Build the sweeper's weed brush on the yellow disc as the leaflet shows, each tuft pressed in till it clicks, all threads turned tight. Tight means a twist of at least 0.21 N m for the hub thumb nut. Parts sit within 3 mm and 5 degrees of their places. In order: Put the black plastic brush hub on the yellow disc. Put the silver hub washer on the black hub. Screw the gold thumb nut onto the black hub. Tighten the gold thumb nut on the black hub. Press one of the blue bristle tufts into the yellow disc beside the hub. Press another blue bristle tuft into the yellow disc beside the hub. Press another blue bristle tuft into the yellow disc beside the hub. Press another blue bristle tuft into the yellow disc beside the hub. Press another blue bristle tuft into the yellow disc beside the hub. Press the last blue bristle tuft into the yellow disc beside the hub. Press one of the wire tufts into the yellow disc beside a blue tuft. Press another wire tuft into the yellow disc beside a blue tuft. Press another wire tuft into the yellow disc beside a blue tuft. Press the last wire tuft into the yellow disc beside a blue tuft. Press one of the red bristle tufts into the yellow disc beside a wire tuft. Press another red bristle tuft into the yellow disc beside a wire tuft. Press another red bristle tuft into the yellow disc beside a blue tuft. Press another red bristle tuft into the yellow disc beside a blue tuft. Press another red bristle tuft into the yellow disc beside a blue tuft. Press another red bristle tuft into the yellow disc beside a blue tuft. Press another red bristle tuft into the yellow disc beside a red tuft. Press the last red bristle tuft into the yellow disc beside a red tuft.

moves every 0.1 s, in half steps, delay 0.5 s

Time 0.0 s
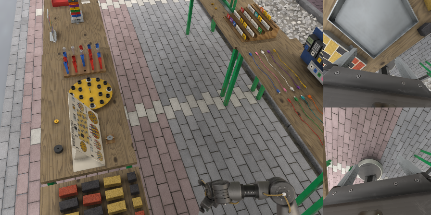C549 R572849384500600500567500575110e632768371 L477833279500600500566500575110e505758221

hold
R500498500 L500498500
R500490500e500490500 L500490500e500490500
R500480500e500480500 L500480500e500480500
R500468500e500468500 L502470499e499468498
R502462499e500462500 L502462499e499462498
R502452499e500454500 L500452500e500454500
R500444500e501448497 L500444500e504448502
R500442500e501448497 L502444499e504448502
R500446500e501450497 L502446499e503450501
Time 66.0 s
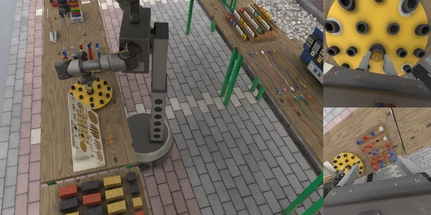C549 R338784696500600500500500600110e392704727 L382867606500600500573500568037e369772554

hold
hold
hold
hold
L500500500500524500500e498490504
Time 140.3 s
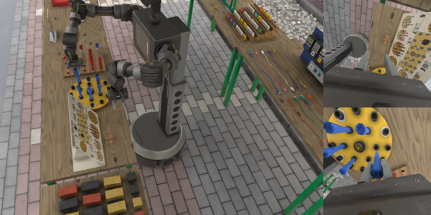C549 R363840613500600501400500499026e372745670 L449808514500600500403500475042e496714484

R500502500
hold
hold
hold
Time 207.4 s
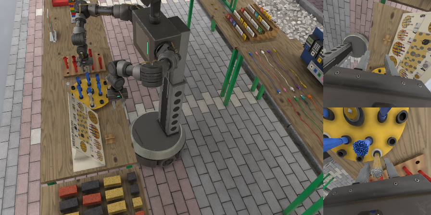C549 R373854640500600500400500499042e371757694 L449808514500600500403500475042e496714484

R504522617e531518610
R503538616
R505546603
R505554572
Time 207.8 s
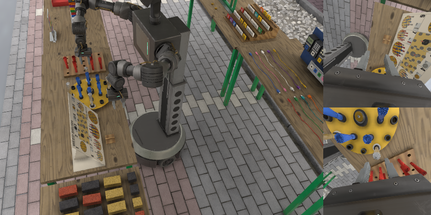C549 R373834646499600500400499499042e374740704 L449808514500600500403500475042e496715484

R502556541
R500546519
R499528506
R500512500
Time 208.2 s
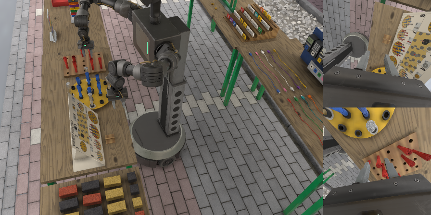C549 R374837666500600499400500499042e379743721 L449808515500600500403500475042e496715484

hold
R502502499
hold
hold
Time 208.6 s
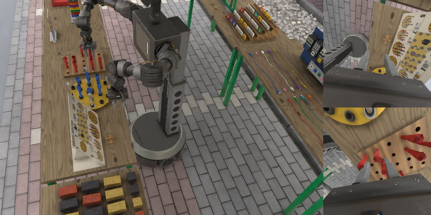C549 R375848676500600500400500499042e383751729 L449808514500600500403500475042e496715484

hold
hold
R500498500
hold
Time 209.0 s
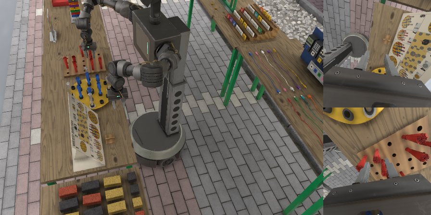C549 R375849676500600500400500499042e382752729 L449808514500600500403500475042e496715484

R500498500
R500498500
hold
hold
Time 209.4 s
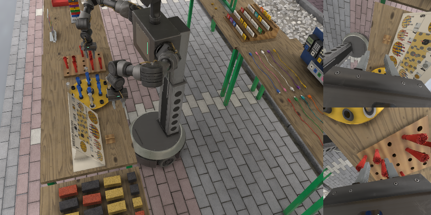C549 R375850676500600500400500499042e382752729 L449808514500600500403500475042e496715484

R500500500
hold
R500516500
R500544500
R500566500
R501570502
R500556500
R500538500
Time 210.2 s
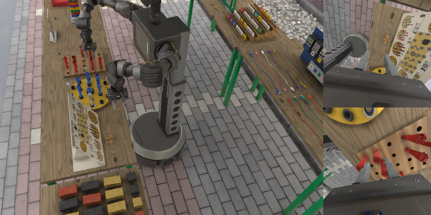C549 R375849676500600500400500499042e382752729 L449808514500600500403500475042e496715484

R500520500
hold
hold
hold
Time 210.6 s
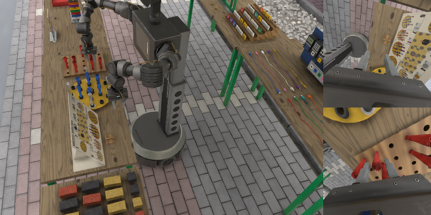C549 R375860676500600500400500499042e381758727 L449808514500600500403500475042e496715484

R500500500500500500471
hold
hold
hold
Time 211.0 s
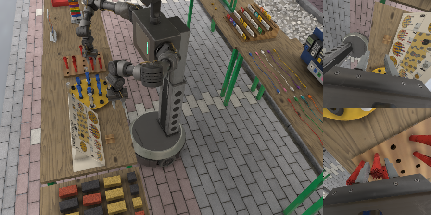C549 R375865676500600500400500499042e381761726 L449808514500600500403500475042e496715484

hold
hold
hold
hold
hold
